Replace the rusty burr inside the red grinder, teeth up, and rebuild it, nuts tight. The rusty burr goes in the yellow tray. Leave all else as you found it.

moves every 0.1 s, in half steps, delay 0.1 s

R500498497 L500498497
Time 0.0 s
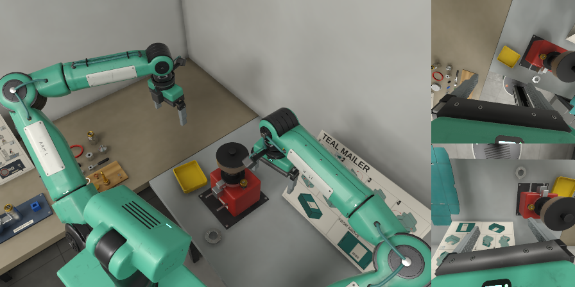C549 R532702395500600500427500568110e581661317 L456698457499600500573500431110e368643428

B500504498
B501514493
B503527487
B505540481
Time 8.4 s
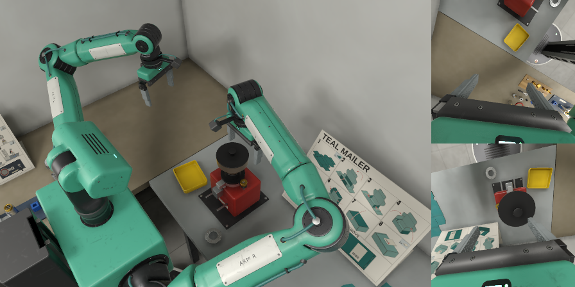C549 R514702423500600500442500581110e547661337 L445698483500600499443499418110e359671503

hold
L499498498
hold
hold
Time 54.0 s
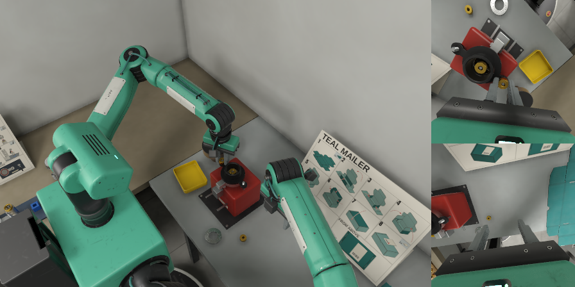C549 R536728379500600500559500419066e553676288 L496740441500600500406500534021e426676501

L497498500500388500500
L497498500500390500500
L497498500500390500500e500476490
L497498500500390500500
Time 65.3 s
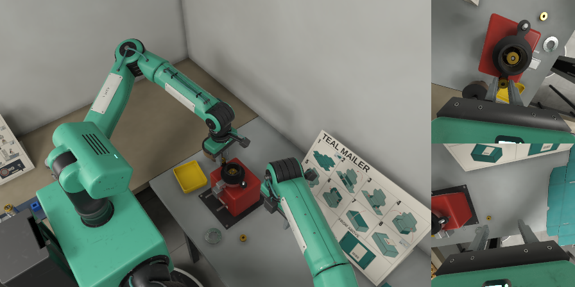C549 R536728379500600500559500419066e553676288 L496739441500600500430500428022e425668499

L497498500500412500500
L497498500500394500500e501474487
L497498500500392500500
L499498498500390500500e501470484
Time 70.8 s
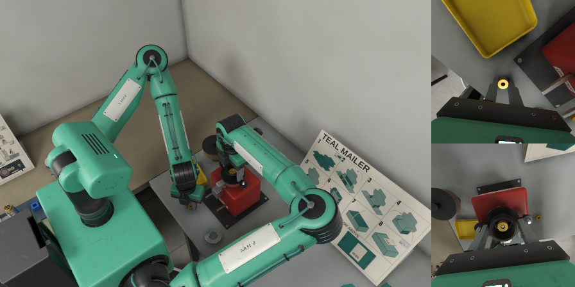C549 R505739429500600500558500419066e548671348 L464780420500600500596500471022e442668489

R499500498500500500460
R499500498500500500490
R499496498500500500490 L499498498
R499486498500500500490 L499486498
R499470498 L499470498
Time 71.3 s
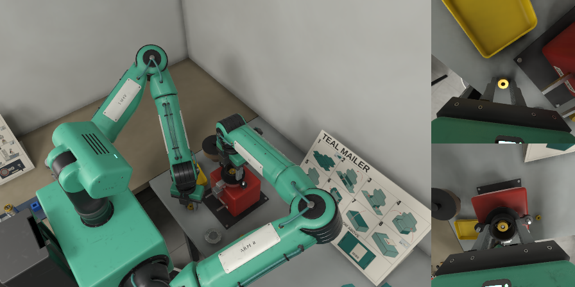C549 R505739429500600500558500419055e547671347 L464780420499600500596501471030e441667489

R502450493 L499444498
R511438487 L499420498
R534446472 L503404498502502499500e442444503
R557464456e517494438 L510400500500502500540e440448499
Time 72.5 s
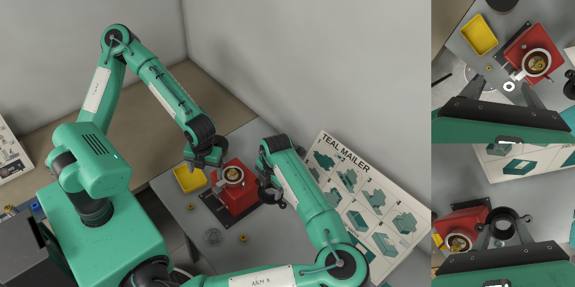C549 R538742406500600500558501419055e557679314 L487732425500600500595500468086e425649486

R531590475e512548479 L583522518
R525592479e510548490 L566538516502502499500
R515590487e509546498 L536538508
R507582492e508544507 L511530505
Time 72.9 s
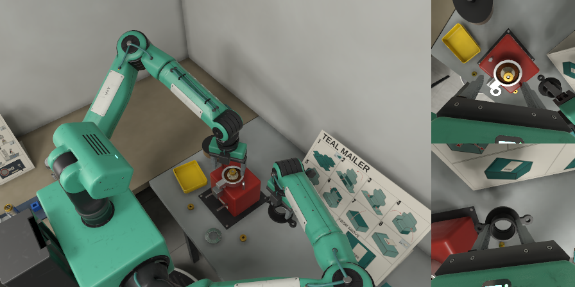C549 R545760401500600500558500419055e559687311 L502737428499600500594500466086e434653485

R500560497e504530509 L498516501
R497538500
R497524500
R497518500 L497498500
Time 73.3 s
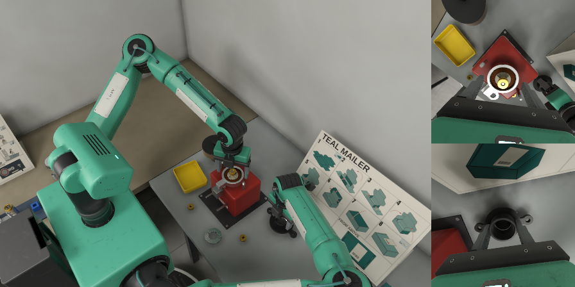C549 R546774400500600500558500419055e560693312 L504741429500600500594500466086e436655484

hold
R500504500 L497500500
hold
hold
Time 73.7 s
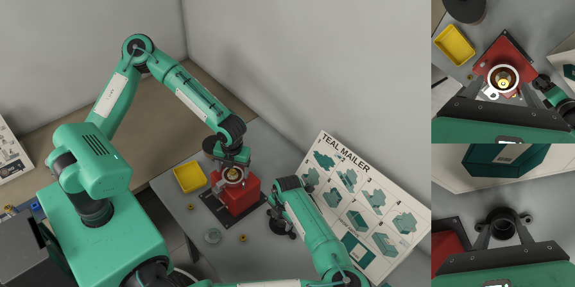C549 R546776400500600500558500419055e560694312 L504741429500600500594500466086e436655484

R499502498 L500522503500498500500
R499500498 L500542503
L500536503
L498516501500498500500
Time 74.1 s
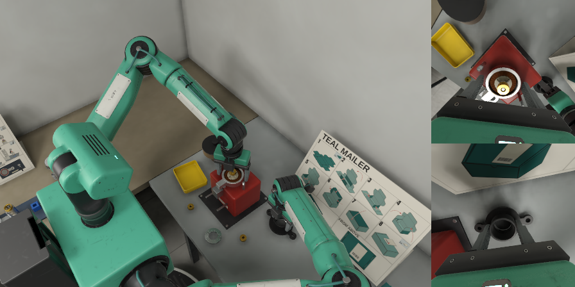C549 R546776400500600500558500419055e560694312 L504747429500600500594500467086e438657485

hold
hold
R497500500500500500511 L499498498500500500460
L499498498500500500460
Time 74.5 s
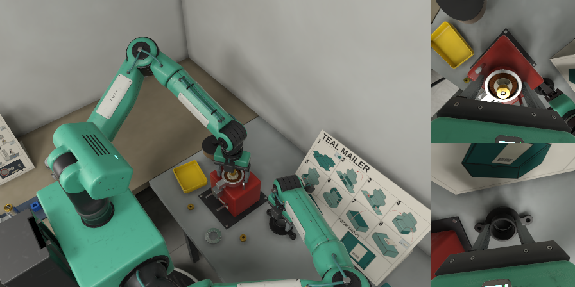C549 R546776400500600500558500419059e560694312 L504748429500600500595500468078e439658485

L497498500500500500460
L497498500500500500490
L497496500500500500490
L497482500500500500490
R499496498 L497464500
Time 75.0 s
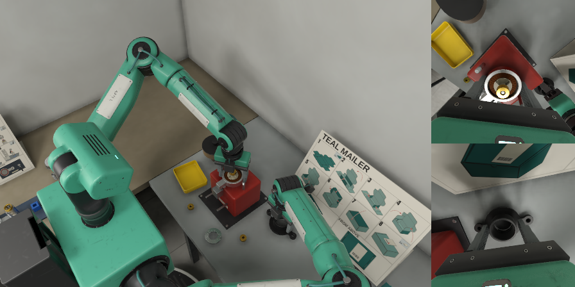C549 R546776400500600500558500419066e560695312 L504748429500600500595500468075e439658485

R499484498 L497442500e483478500
R497470500 L499426506e479472498
R496446501500510500500 L509432526e480484503
R492428503500520500500 L521456549e484502512
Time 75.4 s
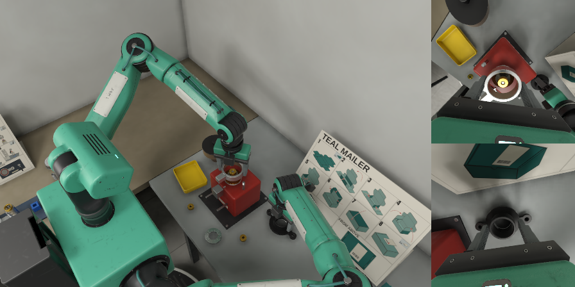C549 R546772400500600500558500418066e560691311 L505735430500600500595500467075e434653485

R487420509500528500500 L532484574e491520519
R479422515500532500465 L540508592e498532524
R471424521500536500500 L543530595e505540524
R462428526500536500500 L540542592e510542520
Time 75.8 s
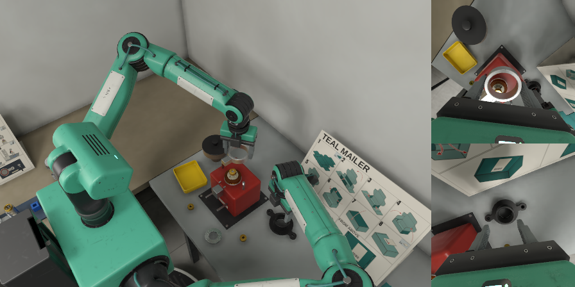C549 R544757402500600501541501409052e559685311 L511732444499600500595500467075e432657488

R454434529500534500500 L538552589e516548518
R449442532498534501500 L536560583e519550516
R446448537498534501500 L536570576e524554512
R444452541500534500500 L532578571e527556510
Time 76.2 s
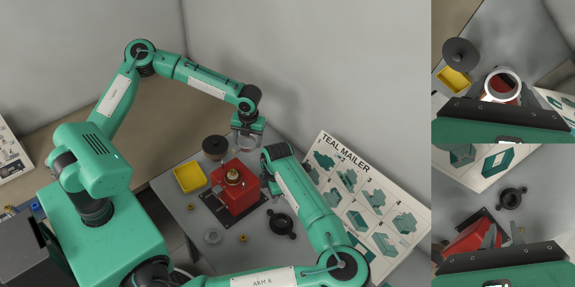C549 R535743408500600501516501401031e556676318 L520743464499600500595501467075e434666493

R439460542500536500500 L527588560e528560507
R436466545500536500500 L523594548e528562504
R433474544500534500500 L515598534e527562503
R434478546500534500500 L509590518e526556501
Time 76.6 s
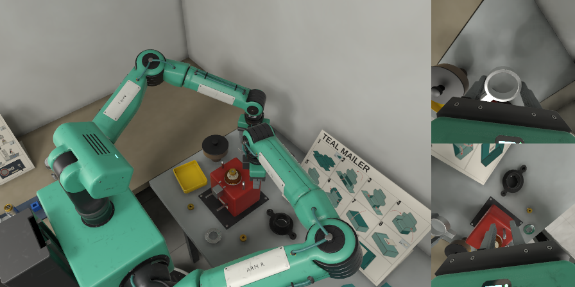C549 R520734419500600500486500401031e550667333 L527765478499600500595500468075e441681495

R435492543500534500500 L503570508e519542499
R439502542502532499500 L500546500
R456514528500524500500 L499528496
R475518513501516502500 L499518496
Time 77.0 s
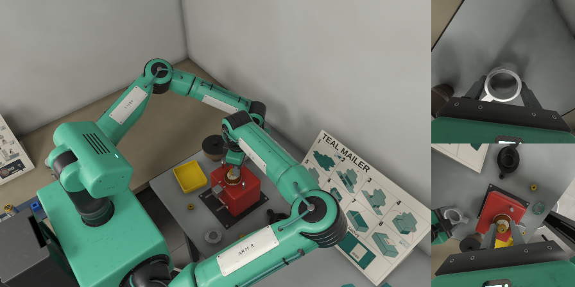C549 R508733427501600500465500406031e546663343 L528778480500600500595500467075e443687495

R492512503501508502500
R499502498
hold
hold
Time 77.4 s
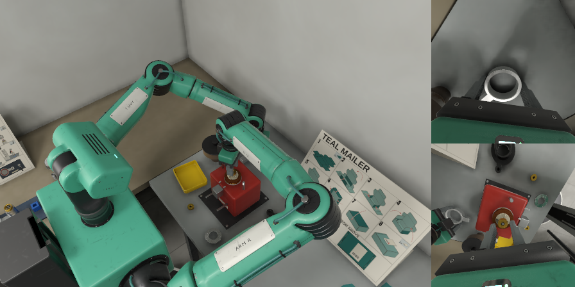C549 R505735429500600500458500409031e545664347 L528781480500600500595500467075e443688495

R500514500500516500500
R500526500500534500500 L499500498
R499522498500538500500
R499510498500536500500
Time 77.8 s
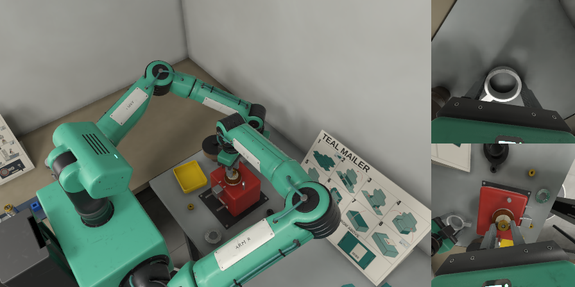C549 R505739430500600500444500417031e544664347 L528781480500600500595500467075e443688495

R499502498500522500500
R499500498500508500500
hold
R499498498500500500469 L498500497500500500511
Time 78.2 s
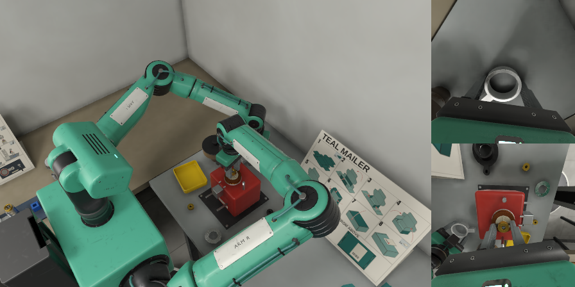C549 R505740430500600500433500426031e544663348 L528781480500600500595500467075e443688495

hold
hold
hold
R499498498502492499500 L499496498
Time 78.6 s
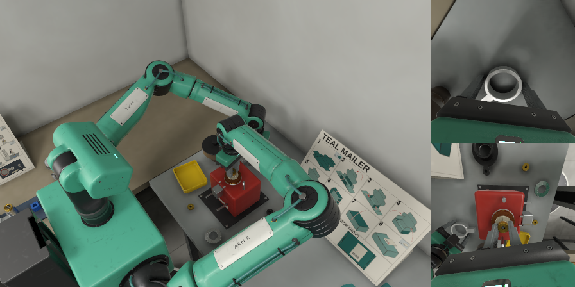C549 R505740429500600500433500426022e544663348 L528781480500600500595500467086e443688495

R499498498502454499500 L499484498
R499498498500414500500 L497468500500502500500
R500498497500396500500 L490452500500512500500
R500498500500392500500 L483444500500524500500
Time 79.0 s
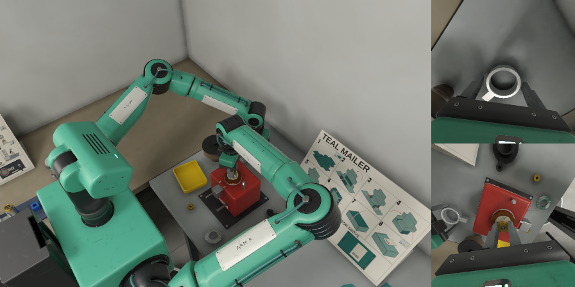C549 R505740429500600500480500402021e546668348 L527775480500600500593500464086e441686496

R500498500500392500500 L474442505500530500500e471472511
R500498500500392500500 L463446507500534500500e463472514
R500498500500392500500 L457450509500536500500e459478518
R500498500501392502500 L454454509500536500460e457480516
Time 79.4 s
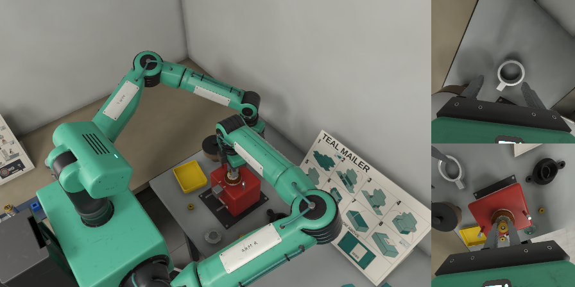C549 R505740429500600500558500418021e549674348 L520763482500600500581500442086e432679499

R500498500501392502500 L453456507501536502460e457484516
R500498500501390502500 L452456508501536502460e455486516
R498498501501390502500 L451456511498534501476
R498498501503392500500e504518502 L450458509498534501500
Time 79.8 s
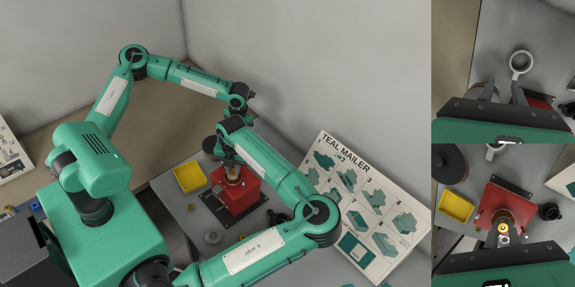C549 R505740429500600500597500476021e550679348 L511755484500600500565500424032e424676502

R498498501503392500500 L450460509500536500500
R498498501501392502500 L448460511500536500500
R498498501501392502500 L448460511501534502500
R498498501501392502500 L450460509501534502500
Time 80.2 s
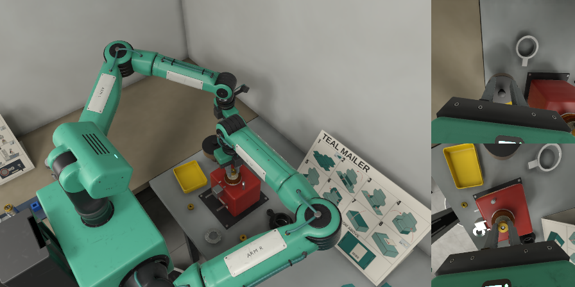C549 R505740429500600500584500554021e551683349 L500747486500600500543500410032e412674505

R498498501501392502500 L449462508500536500500e453492507
R497498500501390502500 L447462509500536500500
R497498500501392502500 L445462510501536502500
R497498500500392500500 L445462510501536502500
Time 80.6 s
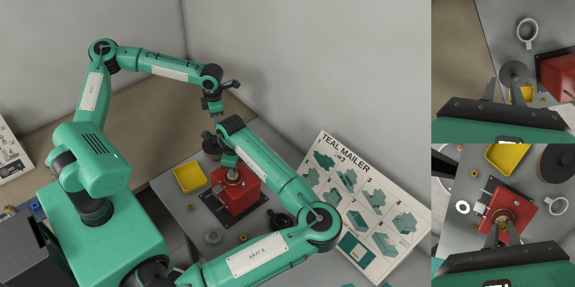C549 R505740429501600500508500600021e552689349 L487738489500600500513500401032e397672508

R497498500500390500500e501514504 L445462510500536500500
R497498500498390501500 L449464508498534501500
R497498500498390501500 L458472506500528503500
R497498500500390500500 L469480505501520502500
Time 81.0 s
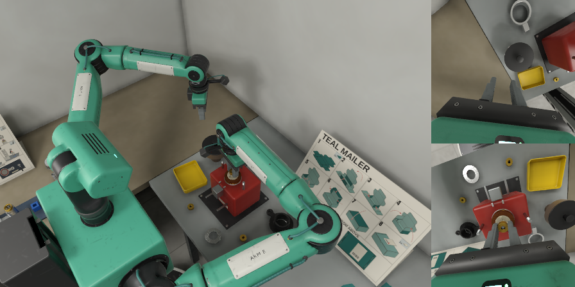C549 R505740429500600500433500574021e552692350 L477730491500600500488500401032e385673508

R497498500500392500500 L484488502500510500500
R497498500500392500500
R497498500500392500500e501512502
R499498498500398500510
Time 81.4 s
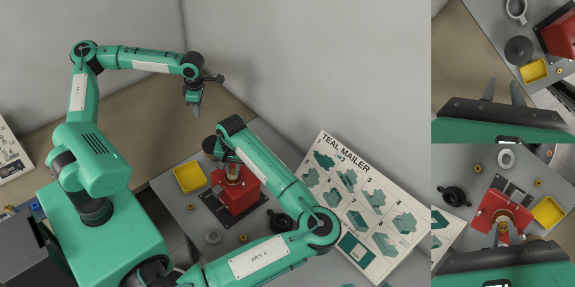C549 R505740430500600500400500502021e553695350 L475729491500600499484499401032e383674508

R499498498500436500500
R498498497500484500500
R498498497500542500500
R499498496500588500500
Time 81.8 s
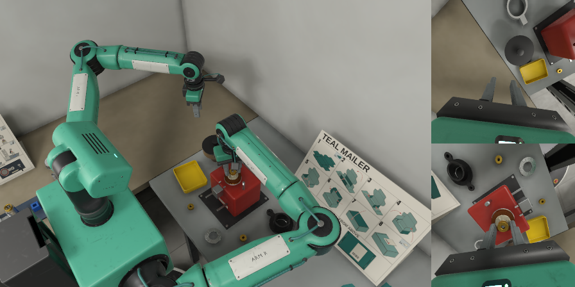C549 R505740430500600500401500488031e553695350 L475729492500600499484499401032e383674508

R499498496500608500500e499484498
R499498498500610500500
R499498498500610500500
R500498497500608500500
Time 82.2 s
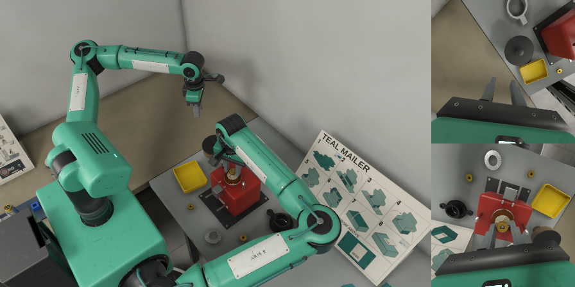C549 R505740430500600500417500555031e552693350 L475729491500600500484499401032e383674509

R500498497500610500500
R499498496502612499500e498482497
R499498496502610499500
R500498497500610500500
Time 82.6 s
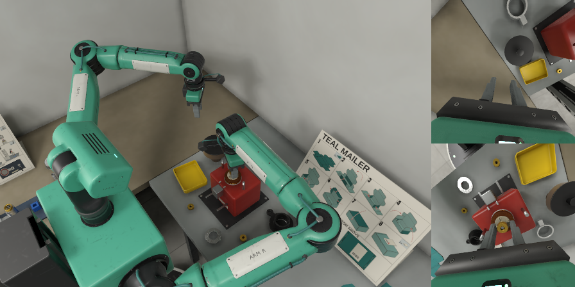C549 R505740430501600500494500600031e552689349 L475729491500600499484499401032e383674508

R499498498501610502500
R499498498502610499500e498480497
R499498496502610499500
R499498496500610500500
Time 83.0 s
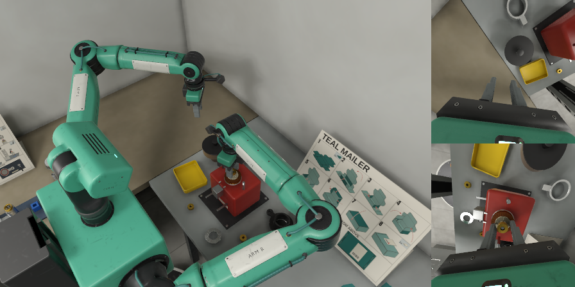C549 R505740430500600500562500578031e552686349 L475729491500600499484499401032e383674508

R499498496500610500500
R499498498500610500500e494478499
R499498498500610500500
R500498497500610500500
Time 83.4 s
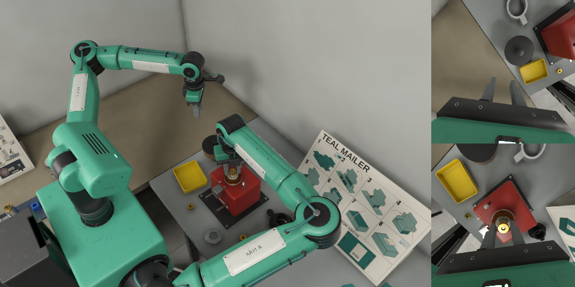C549 R505740430500600500600500507031e551681349 L475729491500600499484499401032e383674508

R500498497502612499500
R500498497502610499500
R498498497500608500500e491474502
R498498497500610500500
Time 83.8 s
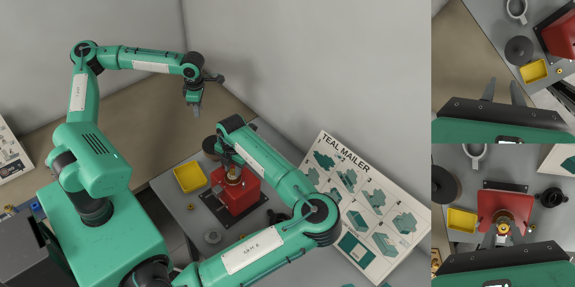C549 R505740430500600500566500425031e549675348 L475729491500600499484499401032e383674508

R500498497500612500500
R500500497500610500500
R500498497500610500500
R499498496500610500500
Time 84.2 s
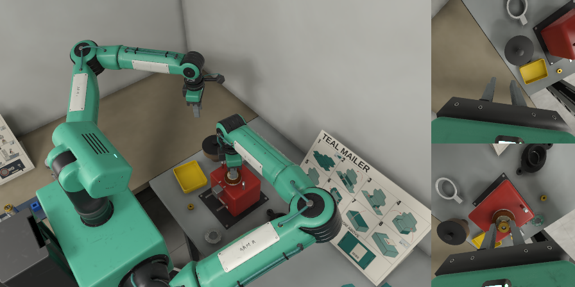C549 R505740430500600500499500400031e547671348 L475729491500600499484499401032e383674508

R499498496500610500500e484466502
R500498497500602500500
R499496498500564500500
R499498498500524500500
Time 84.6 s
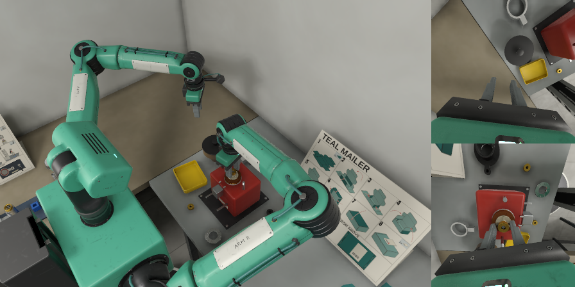C549 R505740430500600500430500428031e544664348 L475729491500600499484499401032e383674508

hold
R499500496500500500469
hold
hold
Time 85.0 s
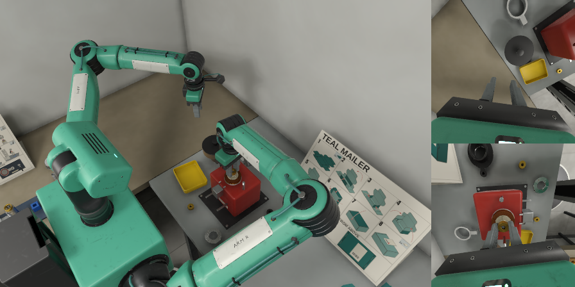C549 R505740430500600500427500432022e544663348 L475729491500600499484499401032e383674508

R500498497
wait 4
L499498496
hold
hold
hold
R500498497500454500500
R500498497500408500500
R500498497500390500500
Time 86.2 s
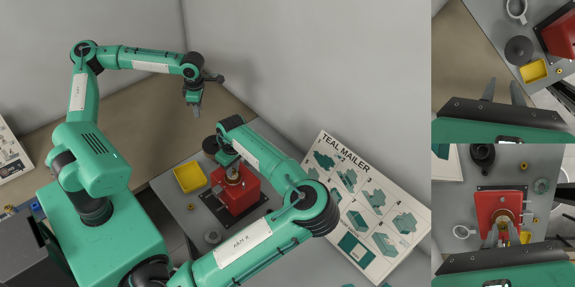C549 R505740430500600500436500423021e544664348 L475729491500600499484499401032e383674508

R500498497500390500500
R502498499500388500500 L500498497
R502498499500390500500
R500498500500390500500e508526504
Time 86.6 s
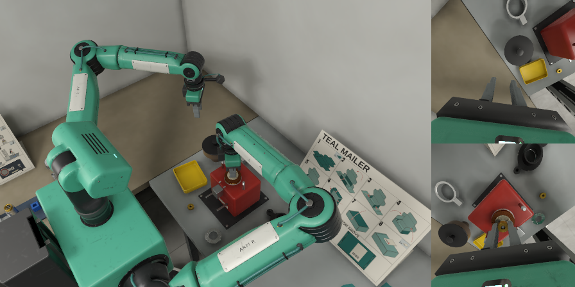C549 R505740429500600500514500401021e548671348 L475729491500600500484499401032e383674508

R500498500500390500500
R500498500501390502500
R500498500501388502500
R500498500501390502500
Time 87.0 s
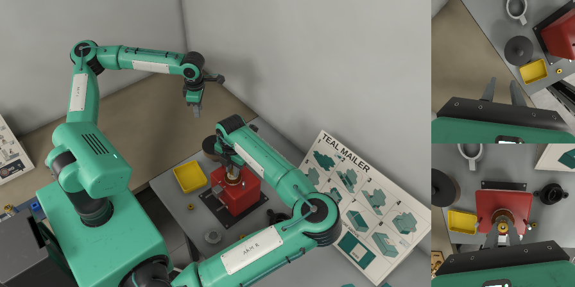C549 R505740429500600500588500452021e550678348 L475729491500600500484499401032e384674508

R498498501501390502500e505522504
R498498501501390502500
R498498501501390502500
R498498501501390502500
